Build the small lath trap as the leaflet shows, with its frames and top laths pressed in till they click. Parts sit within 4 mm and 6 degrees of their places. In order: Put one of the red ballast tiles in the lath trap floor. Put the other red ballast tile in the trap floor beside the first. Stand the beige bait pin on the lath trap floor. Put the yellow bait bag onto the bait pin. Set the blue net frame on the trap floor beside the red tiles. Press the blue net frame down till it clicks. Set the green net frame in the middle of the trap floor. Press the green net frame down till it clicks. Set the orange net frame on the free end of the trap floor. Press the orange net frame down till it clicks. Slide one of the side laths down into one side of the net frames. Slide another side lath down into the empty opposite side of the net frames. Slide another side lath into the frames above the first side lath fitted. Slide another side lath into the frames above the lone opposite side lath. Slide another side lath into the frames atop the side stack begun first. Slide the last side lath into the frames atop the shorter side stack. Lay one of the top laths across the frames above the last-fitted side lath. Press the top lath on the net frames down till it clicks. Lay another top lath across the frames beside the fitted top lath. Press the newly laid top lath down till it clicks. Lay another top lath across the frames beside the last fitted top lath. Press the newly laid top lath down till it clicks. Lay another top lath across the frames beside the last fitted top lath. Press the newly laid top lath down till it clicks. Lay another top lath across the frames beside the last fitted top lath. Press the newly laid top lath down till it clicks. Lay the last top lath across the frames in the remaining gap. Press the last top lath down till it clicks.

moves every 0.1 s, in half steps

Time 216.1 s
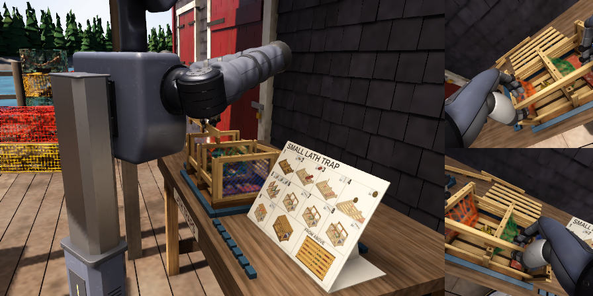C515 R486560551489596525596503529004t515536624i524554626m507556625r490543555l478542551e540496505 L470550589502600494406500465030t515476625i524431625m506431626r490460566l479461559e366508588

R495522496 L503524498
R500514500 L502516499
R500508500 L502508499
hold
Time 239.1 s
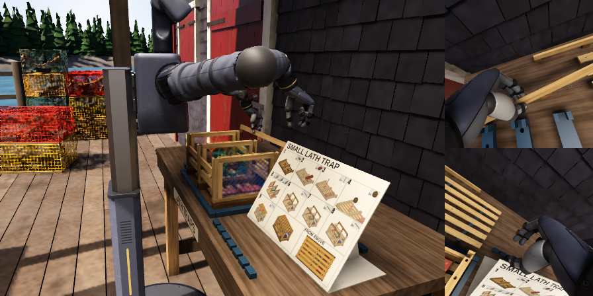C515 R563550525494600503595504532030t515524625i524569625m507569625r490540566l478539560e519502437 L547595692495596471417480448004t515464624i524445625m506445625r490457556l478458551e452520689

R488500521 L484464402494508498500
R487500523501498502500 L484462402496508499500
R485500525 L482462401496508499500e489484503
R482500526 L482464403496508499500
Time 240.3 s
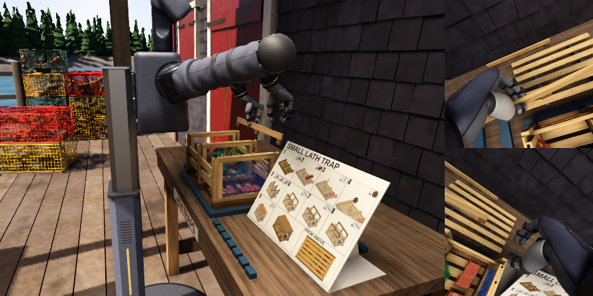C515 R550550546493600505594506533030t515524625i524569625m507569625r490540566l478539560e533494455 L535571628494594468411480458004t515464624i524445625m506445625r490457556l478458551e457512688

R477500537e518482540 L483464406498502501500e557480481
R479502536 L484466408498504501500e560478478
R481504532 L486472417e558480477
R482504526 L487480430498502499500e553482474
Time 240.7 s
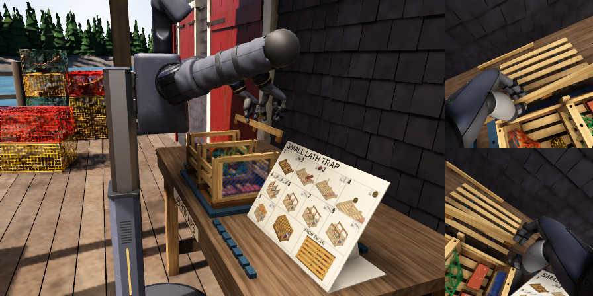C515 R546551554493600505594506533030t515524625i524569625m507569625r490540566l478539560e536491464 L532564608493594467411479460004t515464624i524445625m506445625r490457556l478458551e470507683

R486506521 L489486443
R489510518 L492492454
R492512512 L494500469
R496510507 L498506485
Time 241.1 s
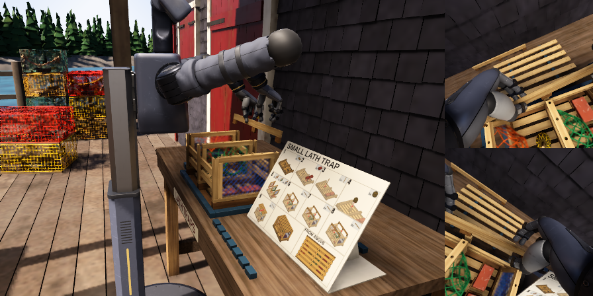C515 R543553558492600505594506533030t515524625i524569625m507569625r490540566l478539560e539490469 L530563597493594466410479461004t515464624i524445625m506445625r490457556l478458551e478505678

R497506503 L500504494500502500500
hold
hold
hold
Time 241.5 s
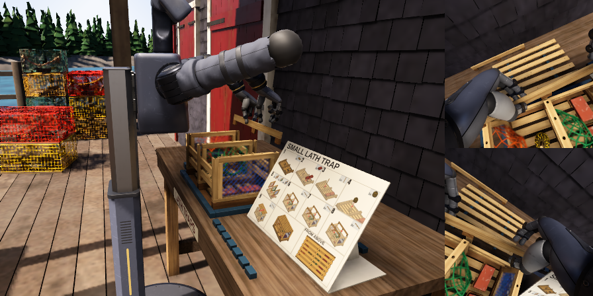C515 R543554559493600505594506533030t515524625i524569625m507569625r490540566l478539560e539491469 L530563597493594467410479461004t515464624i524445625m506445625r490457556l478458551e479505678

R500506500t500504500i500499500m500499500 L498508499502504492500
R500516500t500509498i499496499m500497499r500500499l501500498 L496518499504508487500
R500526500t500503500i500499500m500499500r500499500l501500500 L496526501505510483500
R500534500500498500500t500498500i500499500m500499500 L496526501505510481500t501482493
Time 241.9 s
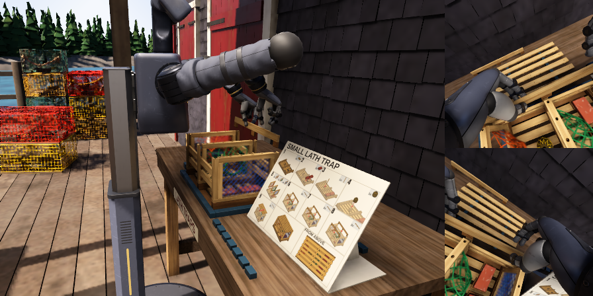C515 R543557558492600505594506533022t515530624i523567625m507567625r490540565l479539559e540493470 L529567597499595469407488466004t515464624i524445625m506445625r490457556l478458551e478508678

R498544499r500500501 L496516499502506486500
R498548499 L498504499500502494500
R501544498e508520509 L500500500
R501536498
